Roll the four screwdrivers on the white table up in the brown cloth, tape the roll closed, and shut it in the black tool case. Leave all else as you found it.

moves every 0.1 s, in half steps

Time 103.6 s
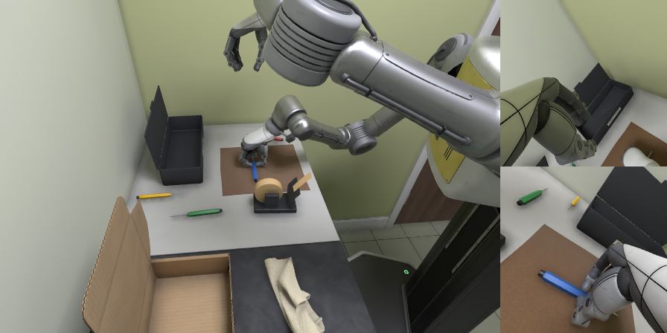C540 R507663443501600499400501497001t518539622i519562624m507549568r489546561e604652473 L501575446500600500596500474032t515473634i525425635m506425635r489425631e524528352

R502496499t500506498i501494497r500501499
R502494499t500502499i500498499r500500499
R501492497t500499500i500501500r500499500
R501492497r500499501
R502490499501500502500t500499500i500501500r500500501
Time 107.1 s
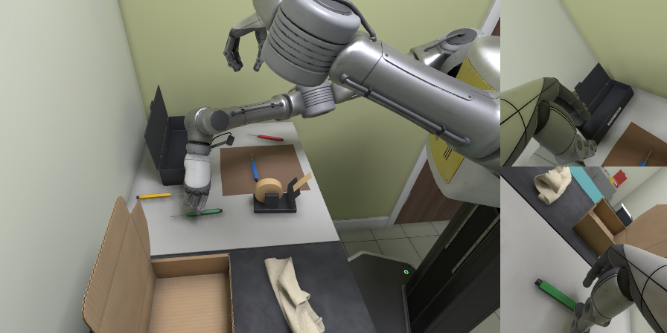C540 R468654389480598498511500401016t516528622i517573624m507547580r489543571e552600448 L501575445500600500596500474032t515473634i525425635m506425635r489425631e524528352

hold
hold
hold
hold
R504522501
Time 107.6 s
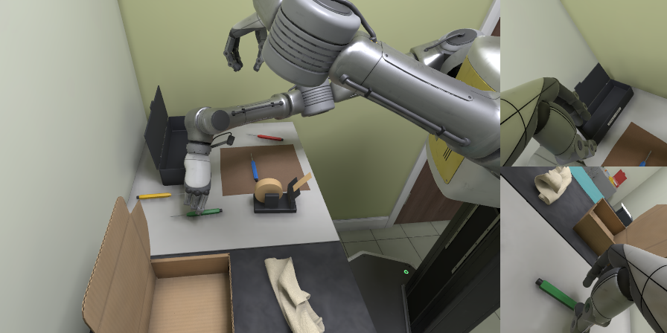C540 R468654389479598498511500401016t516528622i517573624m507547580r489543571e552600449 L501575445500600500596500474032t515473634i525425635m506425635r489425631e524528352

R505546503
R504550501
R504536501
R504518501
hold
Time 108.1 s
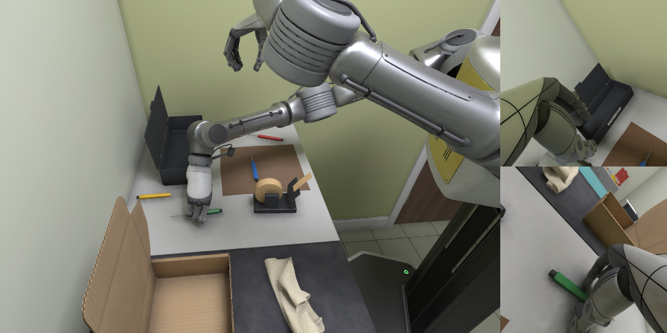C540 R468664390479598498511500401016t516528622i518573623m507547580r489543571e553603445 L501575445500600500596500474032t515473634i525425635m506425635r489425631e524528352

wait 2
Rt500502500i500499501
Rt501505500i501496501
hold
R505500503t501505500i501495500
R505500503t501505500i500495500
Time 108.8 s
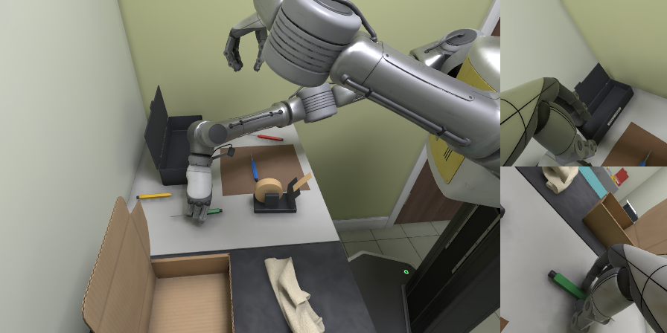C540 R468664389479598498511500401009t517533622i518569624m507547580r489543571e553603445 L501575445500600500596500474032t515473634i525425635m506425635r489425631e524528352

Rt501505500i500495500
Rt501505500i500495500
Rt501505500i501495500
Rt500501500i500499500
Rt500504498i500497498m500500499r500500499
R505500503t500505498i500496498m500500497r500500497
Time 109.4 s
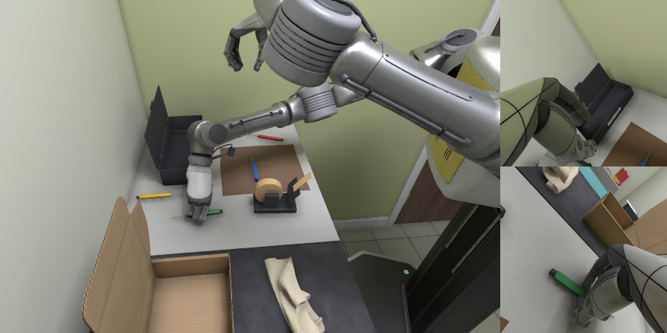C540 R468664389479598498511500401002t518538623i518565624m507547580r489543571e553603445 L501575445500600500596500474032t515473634i525425635m506425635r489425631e524528352

Rt501506498i501495498m500500496
Rt500505499r500500497
Rt500505499m500500497r500501497
Rt500504499m500500497
R505494503m500500497r500501498
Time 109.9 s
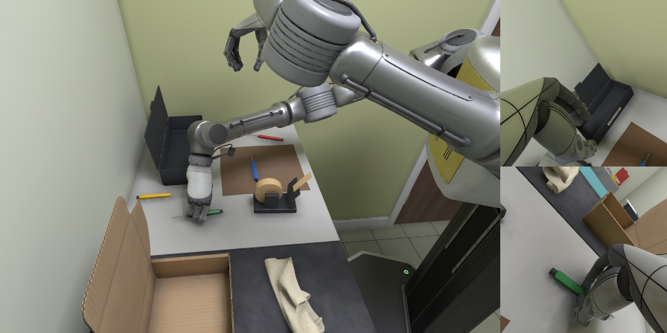C540 R468664390479598498511500401001t518539622i519565623m507547575r489544566e553603445 L501575445500600500596500474032t515473634i525425635m506425635r489425631e524528352

R508472506500502500500
R514448512498506501500
R528444529496524501500t500505498i500495498m500500499r500500499
R541448542496542501500t501506498i501495498m500501498r500501498
R553452552494552502500t500507498i501494498
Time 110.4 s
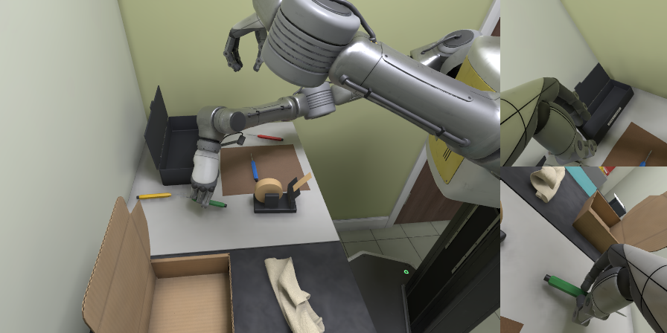C540 R473653395479598500494499400000t518540622i519563623m507547572r489545564e558610463 L501575445500600500596500474032t515473634i525425635m506425635r489425631e524528351

R561450560492560502500t500507497m500501497r500501498
R566454567492564502500t500508497i501493497r500501498
R566462567492566502500t500508497i501492497m500500497r500501498
R566476567492566502500t500508497r500501498
R566492569492566502500e574568520
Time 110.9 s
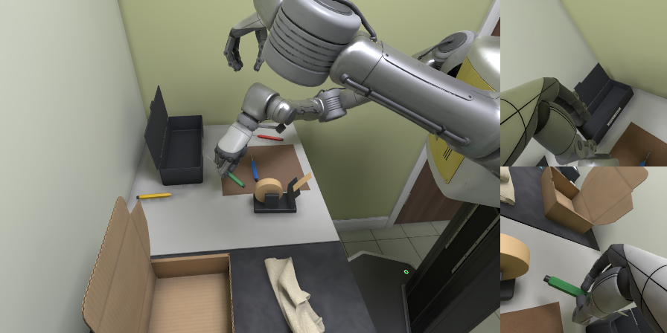C540 R489643413478597506440491421000t518540622i519563623m507548568r489547561e576627483 L501575446500600500596500474032t515473634i525425635m506425635r489425631e524528352

R566508569494566502500
R564522570494566502500
R564534570494566502500
R564544570496566501500
R560546563496562501500
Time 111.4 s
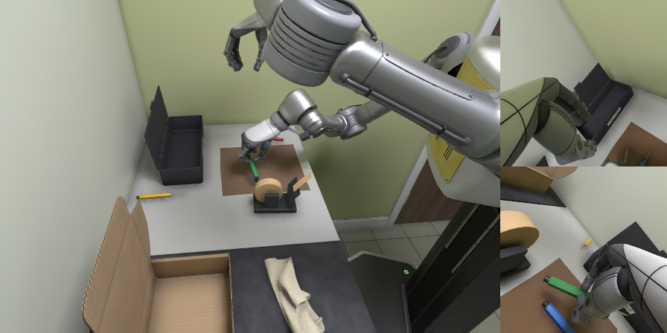C540 R506649433481597512406485470000t518540622i519563624m507548568r489547560e599645483 L501575446500600500596500474032t515473634i525425635m506425635r489425631e524528352

R547546548498550501500
R531544532500534500500
R515544514
R508532504502504499500t500507497i501494497m500501500
R504514501t500504498i501496498
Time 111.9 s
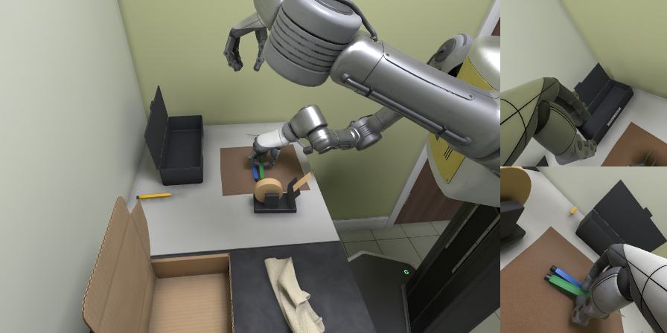C540 R513660441484598515401484496000t518540622i519563624m507548568r489547560e611653480 L501575446500600500596500474032t515473634i525425635m506425635r489425631e524528352

R502502499t500503499i501497499m500500502r500499501
Rm500499503r500499502
Rt500504499m500499503r500499503
Rt500504499m500499502
hold
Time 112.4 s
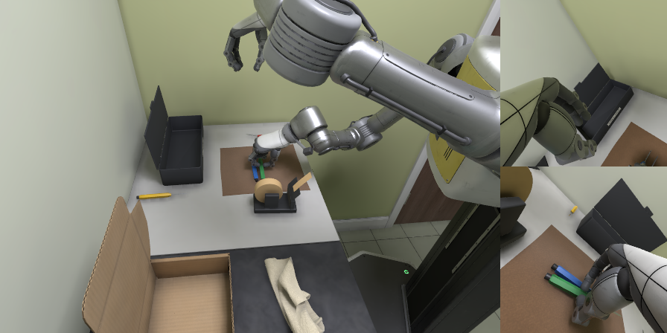C540 R513661441484598515401485496000t518540622i519563624m507548571r489546563e611653480 L501575446500600500596500474032t515473634i525425635m506425635r489425631e524528352

R499498498
hold
R499498498
hold
hold
Rt500503499i500497499m500500501
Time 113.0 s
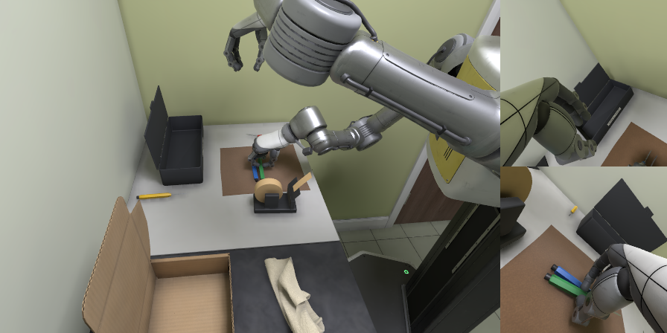C540 R513661441484598515401485496000t518540623i519564624m507547571r489546563e611653480 L501575446500600500596500474032t515473634i525425635m506425635r489425631e524528352

R501496497t500501500i500499500m500500501
R501492497t500499500i500501500m500500499
R501490497m500500499
R502490499t500499500i500501500
R502486499t500497500i500502500m500500502r500499501
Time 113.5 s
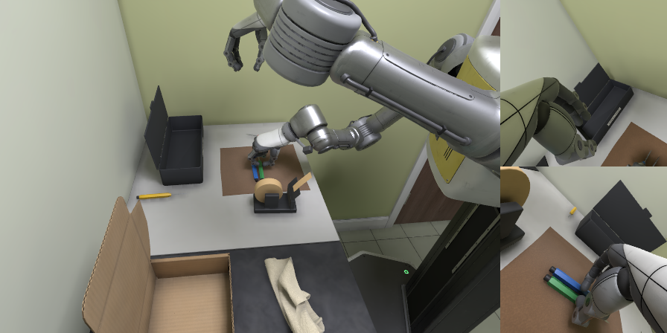C540 R513659441484598515401485496001t518539623i519565624m507547571r489546563e610653480 L501575446500600500596500474032t515473634i525425635m506425635r489425631e524528352

R502478499t499494500i499505500m500500505r500499504
R501472497t499491500i499508500m500500506r500499505
R501480497t499491500i499508500m500500506r500499505
Ri499504500r500499504
Rm500500503
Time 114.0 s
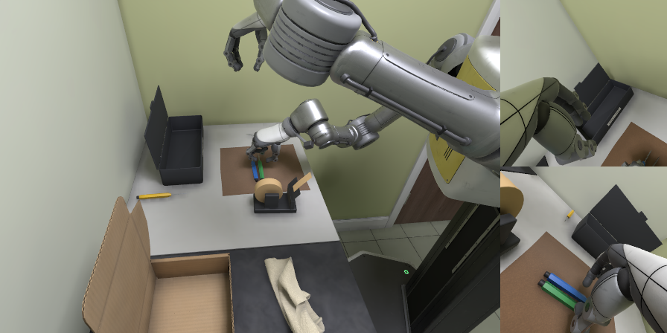C540 R513655441484598515401485496016t516528623i518573624m507547579r489544570e608652480 L501575446500600500596500474032t515473634i525425635m506425635r489425631e524528352

hold
R503498503498504501500r500500501
R507498521493526504500
R511498541489548510500
R514498550485558513500
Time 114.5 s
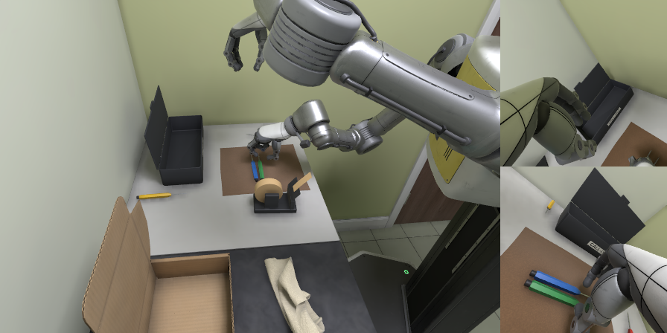C540 R514655447483598512404481520016t516528623i517573624m507547580r489544571e611654476 L501575446500600500596500474032t515473634i525425635m506425635r489425631e524528352

R515498552485560511500e519518467
R513498553485560511500
R513500553485560511500e504508480
R515500552485560511500e498502492
R515498552485562513500e493502485
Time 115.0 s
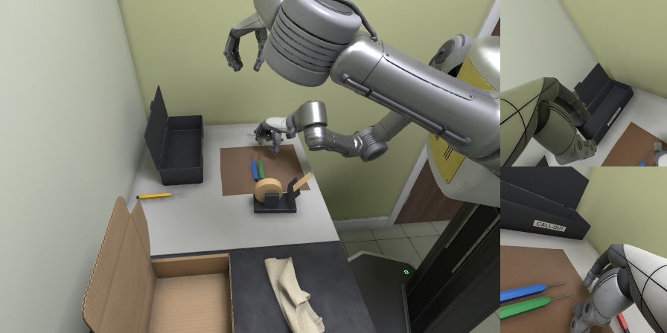C540 R517655460479597507428479566016t516528623i517573624m507547580r489544571e614657470 L501575446500600500596500474032t515473634i525425635m506425635r489425631e524528352

R515498552485562513500
R515498552485560511500
R515498552485560511500
R515498552485562511500
R513498553485562511500
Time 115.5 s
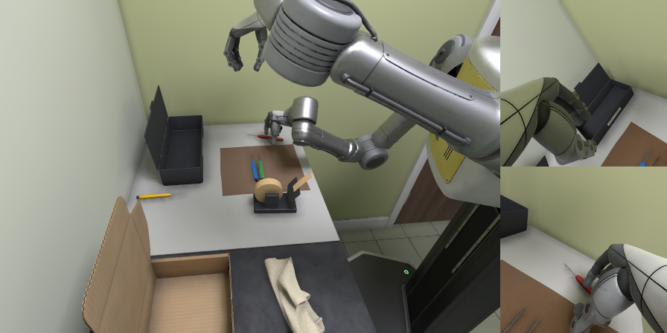C540 R520655474472596506477487596016t516528623i517573624m507547580r489544571e612659460 L501575446500600500596500474032t515473634i525425635m506425635r489425631e524528352

R513498553485560511500
R514498550485560511500
R513498546486556509500
R509498529491536505500
R505498509499514503500
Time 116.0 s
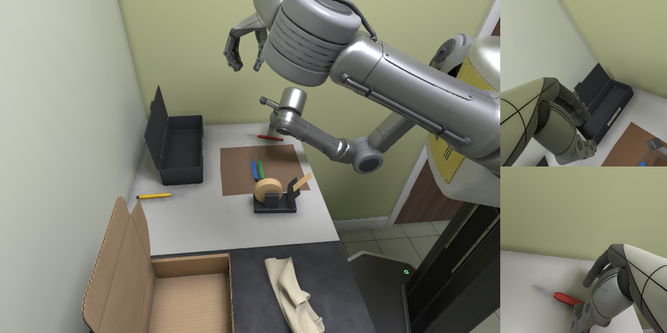C540 R522655487467594508526501597016t516528623i517573624m507547580r489544571e604656452 L501575446500600500596500474032t515473634i525425635m506425635r489425631e524528352

hold
R502498499
R500502500500500500500
R503522501496500501500
R504544501494500502500
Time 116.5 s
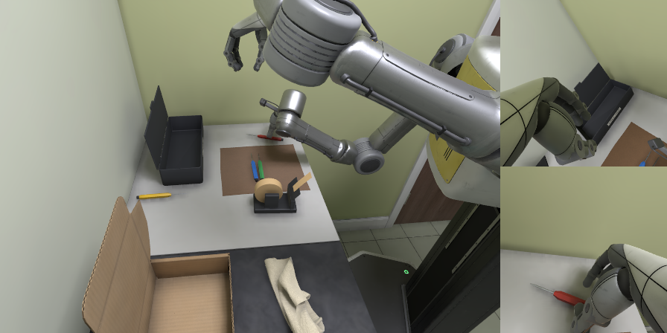C540 R523658487467594507526502596016t516528623i517573624m507547580r489544571e605657452 L501575446500600500596500474032t515473634i525425635m506425635r489425631e524528352

R504548501496500501500
R502536499498500501500
R502520499
hold
hold
hold
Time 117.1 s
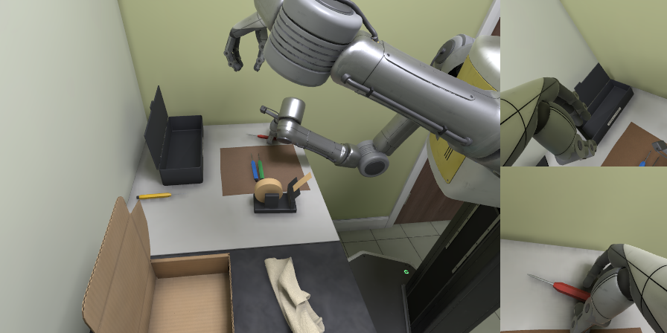C540 R523664487466594506526503596016t516528622i518573623m507547580r489544571e609658450 L501575446500600500596500474032t515473634i525425635m506425635r489425631e524528352

Rt501504500i500497501
R501502497t501505500i500496501
Rt501505500
R501500497t501505500i500496501
Rt501505500i500496501
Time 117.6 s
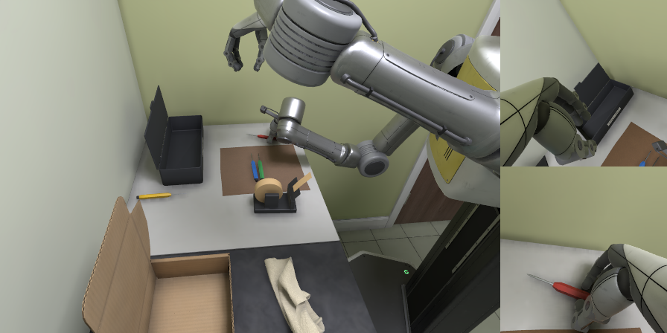C540 R523664487466594506526503596007t517534622i518568623m507547580r489544571e609658450 L501575446500600500596500474032t515473634i525425635m506425635r489425631e524529352

Rt501505500i501496501
Rt501505500i501495500
Rt500502500i500498500
Rt500503499i500498499
Rt500506498i500495498m500500497r500500497
Rt501508497i501493497
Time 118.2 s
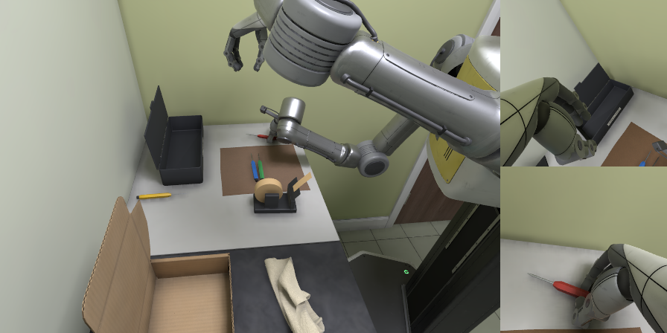C540 R523664487466594506526503596002t517537622i519564623m507547579r489544571e609658450 L501575446500600500596500474032t515473634i525425635m506425635r489425631e524529352

Rt500507497m500500496r500500497
R501500497t500508497i501492497m500500497r500500497
Rt500504499i501496499m500500497r500500497
Rm500500497r500500497
Rm500500497r500501497
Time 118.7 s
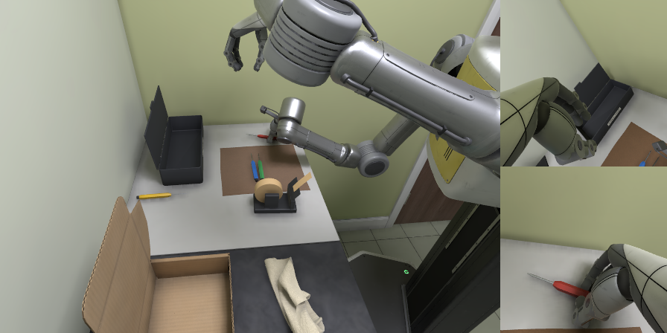C540 R523664487466594506526503596002t518538622i519564623m507547574r489544565e609659450 L501575446500600500596500474032t515473634i525425635m506425635r489425631e524528352

R499502498
hold
R502500499
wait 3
R499478492500498500500
R499458484500490500500
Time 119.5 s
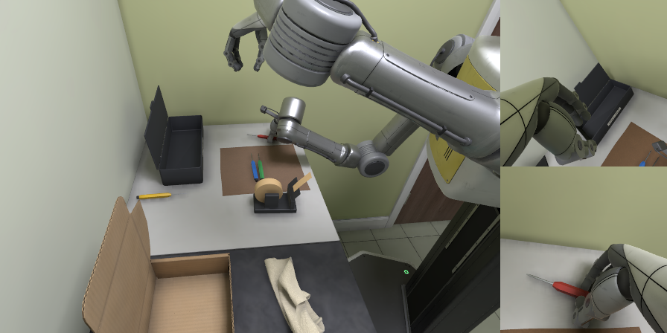C540 R523663487466594506526504597000t518539622i519563623m507547572r489545564e609658450 L501575446500600500596500474032t515473634i525425635m506425635r489425631e524529352

R496460476504470501500t500505499i500496499r500500501
R497476472507450502500t500504499m500501499r500501500
R497488465508440504500i500497499e545514536
R495494459508436504500i500496498e549512541
R495494459508436504500t500505498i501495498m500500499r500500499e545506561
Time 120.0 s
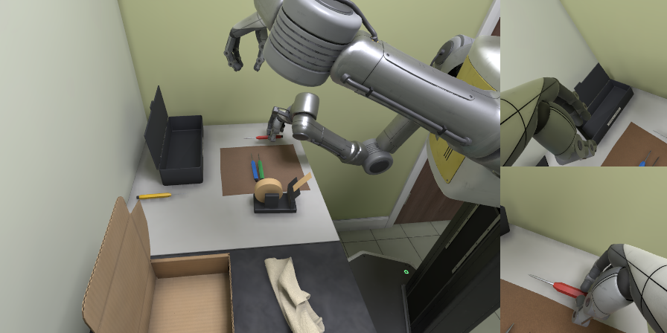C540 R521657478465593496482498598000t518539622i519563624m507548571r489546564e616661456 L501575446500600500596500474032t515473634i525425635m506425635r489425631e524528352

R493494458507436502500t500506498m500500498r500500498e540496592
R495496458507436502500t500507497i501494497r500501497e536490591
R495496458507436502500t500507497i501493496m500501498e531488572
R494496456507436502500t500507497e523488560
R492494456507436502500t500508497i501492497e517484560
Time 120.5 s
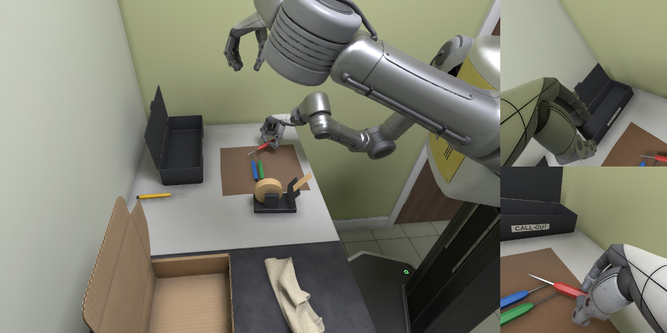C540 R520657466470594483431490571000t518539622i519562623m507549569r489547561e625658476 L501575446500600500596500474032t515473634i525425635m506425635r489425631e524528352

R492494456505436503500t500508497m500500499e511478561
R492494456506438504500e506474563
R492494456506438504500
R493496458507438502500
R494502462507440502500
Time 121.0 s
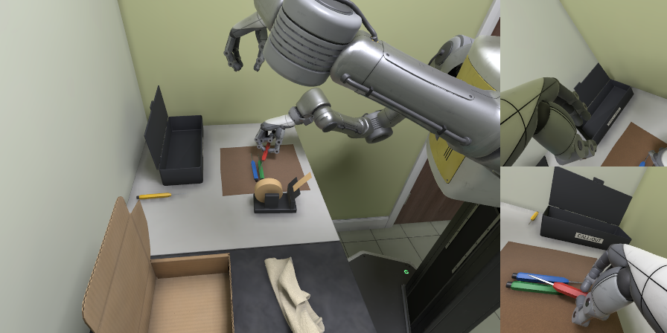C540 R518656454481595476403486521000t518539622i519562624m507549568r489547561e625651493 L501575446500600500596500474032t515473634i525425635m506425635r489425631e524529352

R494508468505450503500
R495520478501470502500
R498528488
R501520496t500507498i501494497
R501506497500500500500t500505498i501496498
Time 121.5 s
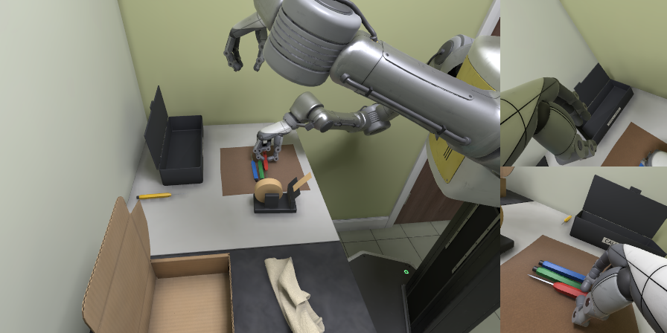C540 R517661449486595473401485497000t518539622i519562624m507549568r489547561e625648498 L501575446500600500596500474032t515473634i525425635m506425635r489425631e524529352

Rt500504499i501497499m500499502r500499501
Rt500504499m500499503r500499502
Rt500503499i500498499
R502494499t500501499i500499499m500501499r500501500
Rt500499500i499500500r500501498
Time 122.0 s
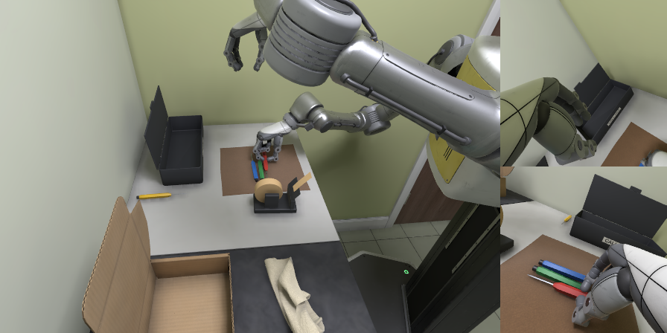C540 R517661450486595474401485497000t518539623i519563624m507548570r489546562e625648498 L501575446500600500596500474032t515473634i525425635m506425635r489425631e524529352

R501492497i500501500m500501498
R501492497t500499500m500500499r500500499
R499488498t500499500i500502500
R499482498t500496500i500503500m500499503r500499503
R501462497t499493500i499507500m500499506r500499506
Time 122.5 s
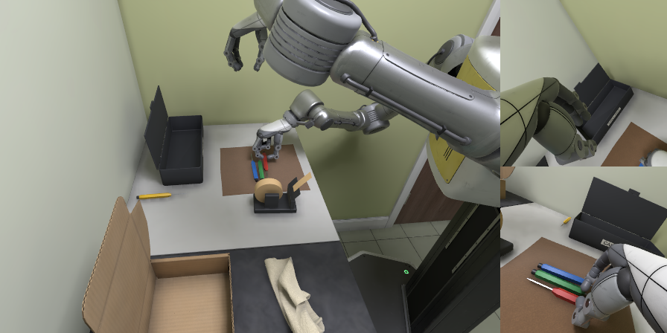C540 R517659450486595474401484497003t517537623i519565624m507549568r489546561e624647499 L501575446500600500596500474032t515473634i525425635m506425635r489425631e524529352

R501446497t499491500i499509500m500500506r500499506
R501460497i499507500m499500507r500499506
R501484497m499500506r500499505
Rm500499505r500498504
Rm500499503
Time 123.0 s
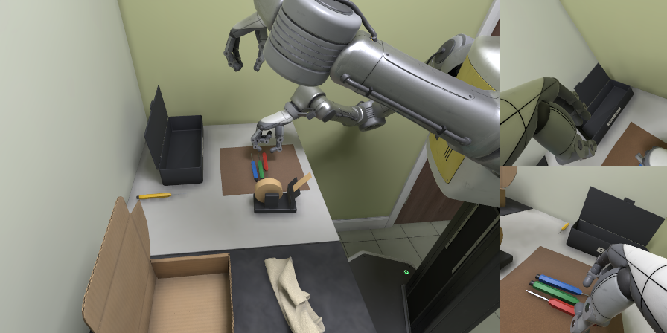C540 R517651450486595474401485497016t516528623i518574624m507547579r489544571e620645500 L501575446500600500596500474032t515473634i525425635m506425635r489425631e524529352

hold
Re498520469
Re500540435
Re497546419
Re493542414
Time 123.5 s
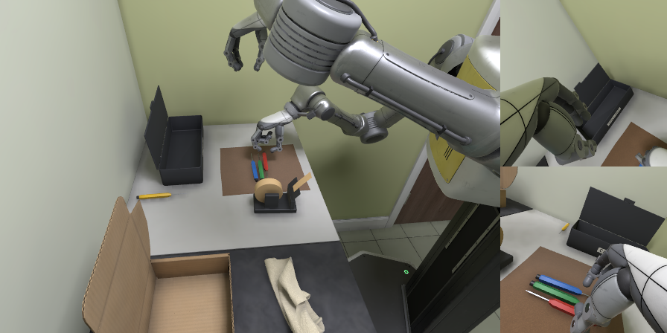C540 R517651450486595473401484497016t516528623i518574624m507547580r489543571e621652489 L501575446500600500596500474032t515473634i525425635m506425635r489425631e524528352

Re490538411
Re488530409
Re488520430
hold
hold
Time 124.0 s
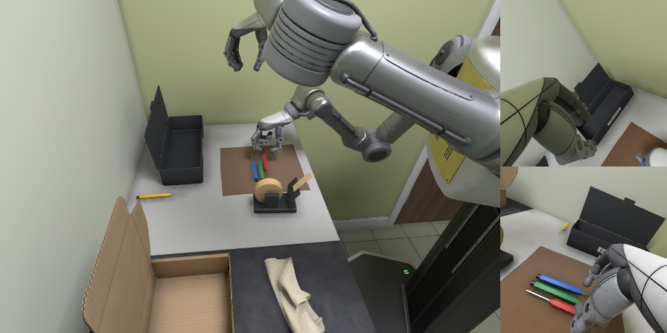C540 R517652449486595473401485497016t516528623i518574624m507547580r489543571e619659471 L501575446500600500596500474032t515473634i525425635m506425635r489425631e524528352

hold
hold
Lt499505501i499494501m500505497r500502499
Lt497516502i497481502m499519484r499516491
Lt496526502i496470501m499527464r500531470
Lt495528499i494471498m501521452r500528454
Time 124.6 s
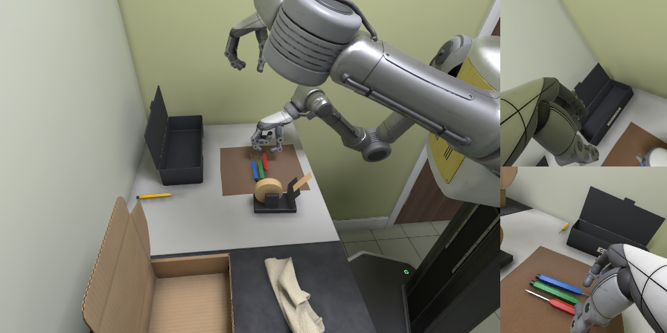C540 R517652449486595474401485497016t516528623i518574624m507547580r489543571e619659471 L501575446500600500596500474046t512488636i522407638m505444618r488442620e524528352

Lt497522497i494481496m501508464r502515453
Lm501502483r501503473
Lm500500494r500499488
Lr500499495
R504498501 L496504493502496499500t501497500i500499500
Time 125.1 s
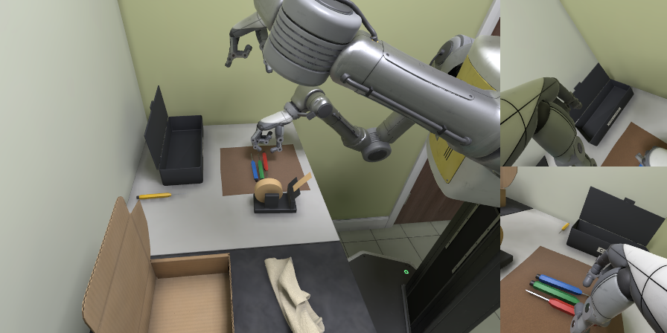C540 R517651449486595474401485497016t516528623i518574624m507547580r489543571e619659471 L501575446500600500596500474071t509509633i516392635m506453581r489456573e524528352

R512498511503500501500 L472528479505484503500t501493501i500503500r500500498
R517498520506500500500 L449550464509474503500t502490501i500507500
R518500524506500500500 L437562459512468505500t502490500i500510500
R521500525506500500500 L436562458512466505500t502490500i500510500
R521498525506500500500 L438562459512466505500t502491497i500510496
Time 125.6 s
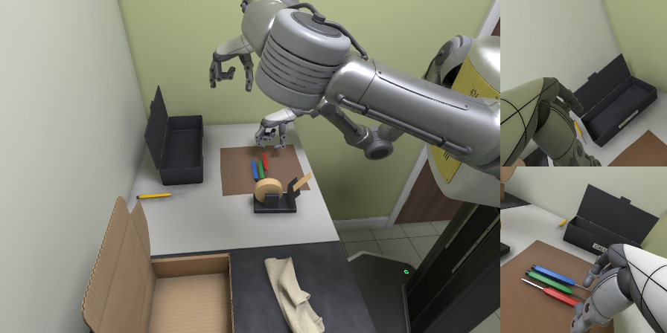C540 R521652455485596478401484496016t516528623i518574624m507547580r489543571e623659475 L488588438497600508600504497052t511496634i516402636m506453580r489456571e520535346

R521498525506500500500 L441560460512466505500t502491494i500510493
R521498525508500498500 L438562459512466505500t503490491i500510490
R521498525508500498500 L438562459512466505500t503490490i500510491
R521498525506500500500 L438562459510466505500t502490494i500509495
R521498525506500500500e516500510 L439560461510466505500t500497500i500502500m500500499r500500499
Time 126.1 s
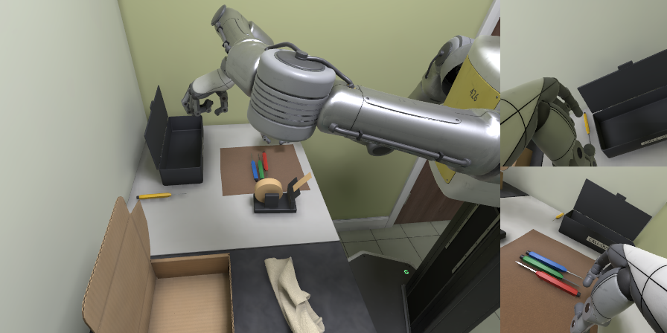C540 R526652463486598484401485495016t516528623i518574624m507547580r489543571e628658480 L470605427489598516596506529028t515480623i517419624m506453580r489456571e517546341

R520498523506498500500 L439560461512466505500t500490499i501510497m500500497r500500497
R520500523506500500500 L438562459513468506500t499503500i500502499m501500500r500501500
R521500525506500500500 L438562459513468506500t500501498m500500501r500500501
R521498525506500500500 L439562461512466505500t500503499
R521498525506500500500 L440562463512466505500t501498499
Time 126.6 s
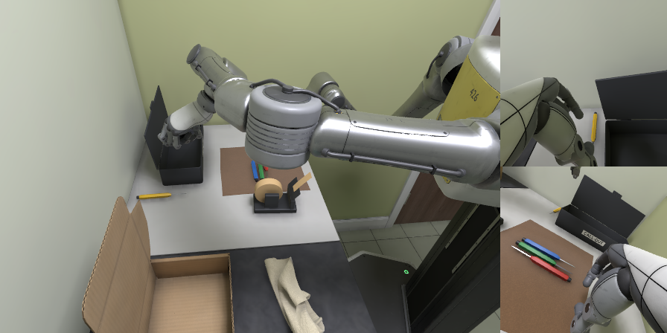C540 R531652470486598489401485494016t516528623i518574624m507547580r489543571e633658483 L453622417479595522582504558025t515479622i517423623m507453580r489457571e515558341

R521498525506500500500 L439562461510466505500i500502500
R520498523506500500500 L439560461510466505500t501490498i502510497m500500497r500500498
R521498525508500499500 L442562462513466506500t500499500i500499500m501500500r501500500
R521498525508500498500 L445566465513466506500m500500501r500500501
R520500523506500498500 L450570470513466506500i499494502m500500502r500500501
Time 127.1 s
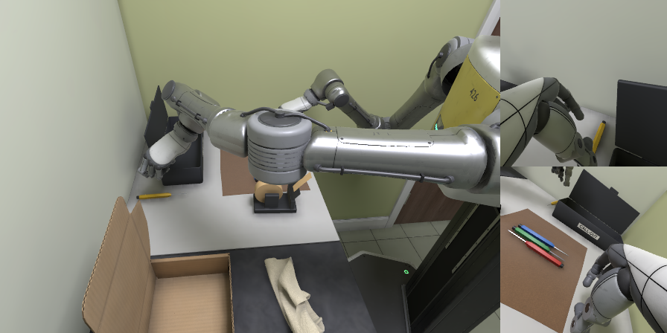C540 R536652477486599496401486493016t516528623i518574624m507547580r489543571e638656488 L436640407468592524559500581020t516475622i517424623m507453580r490456571e516571347

R521500525506500500500 L460576475512466505500
R520498523506500500500 L473574481510468505500
L488544489506480504500
R505498503
hold
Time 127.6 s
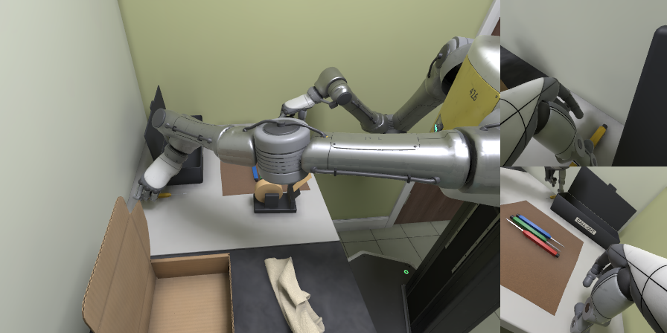C540 R539652482486599499401486493016t516528623i518574624m507547580r489543571e642655490 L428654403461589522540495591023t515476622i517422624m507453580r489456571e520582359

hold
hold
hold
L506496500
hold
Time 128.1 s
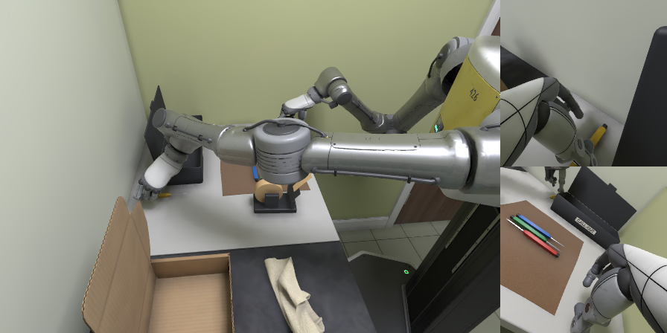C540 R539652482486599499401486493016t516528623i518574624m507547580r489543571e642655490 L429654403460589522540495591023t515476622i517422624m507453580r489456571e520581359

hold
hold
hold
L507514502
L511532507
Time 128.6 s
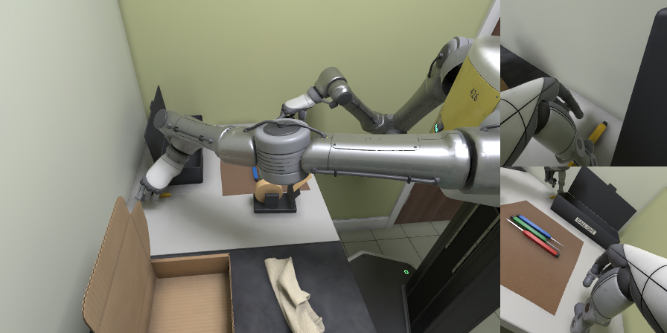C540 R540652482486599499401486493016t516528623i518574624m507547580r489543571e642655490 L429656404460589522540495591023t515476622i517422624m507453580r489456571e520582359

L510536505
L508530504
L504524501503498501500
L504520499
R501498497 L503510497500500500500
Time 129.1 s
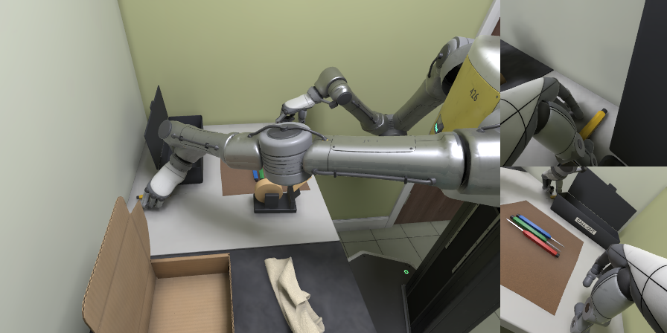C540 R539652482486599499401486493016t516528623i518574624m507547580r489543571e642655490 L430664405460589522540495592022t515477622i517423623m507453580r489456571e522587364

hold
hold
Lt500498500i499501500
Lt501495500i500504500
hold
Lt501495500i500504501
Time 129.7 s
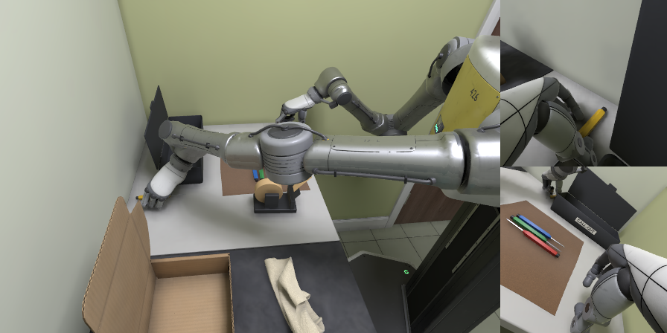C540 R539652482486599499401486493016t516528623i518574624m507547580r489543571e642655490 L430664405460589522540495592016t516472622i518426623m507453580r489456571e523587365

Lt501496500i500503501
Lt501496500i500503501
Lt500496500i500504501
Lt500496500i500504500
Lt500496500i500504500
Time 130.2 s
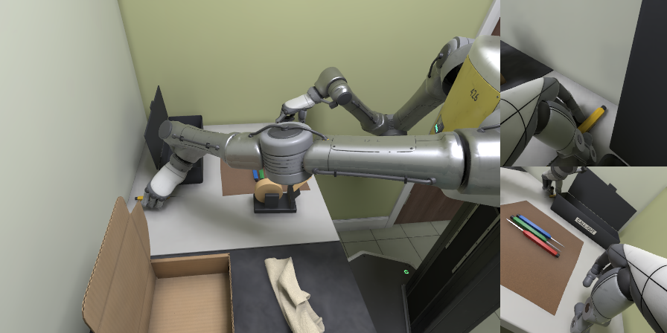C540 R539652482486599499401486493016t516528623i518574624m507547580r489543571e642655490 L430664405460589522540495592009t517467622i518431623m507453580r489456571e523587365

Lt501496500i501504500
Lt501496500
Lt500499500i500501500
Lt500496499i500503499m500500498r500500498
L503502497t500494498i500506498m500500496r500500497
Lt501493498i501506498r500500497
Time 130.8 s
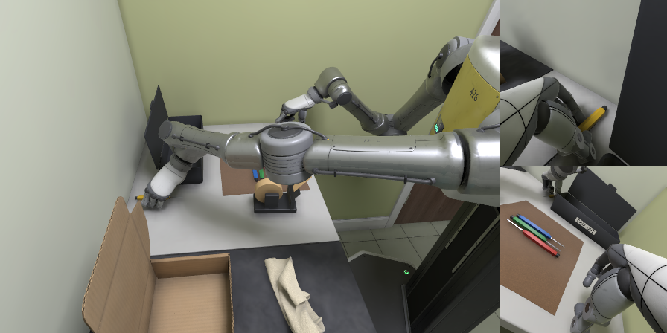C540 R539652482486599499401486493016t516528623i518574624m507547580r489543571e642655490 L430664405460589522540495592004t517464622i518434623m507453578r489456569e523588365

Lt501492498i501507498m500500497r500500497
Lt501493498m500500497r500500497
L504502499t501493498m500500497r500500497
Lt500495499i500505499m500500497r500500497
Lt500496499i500503499m500500497r500499497
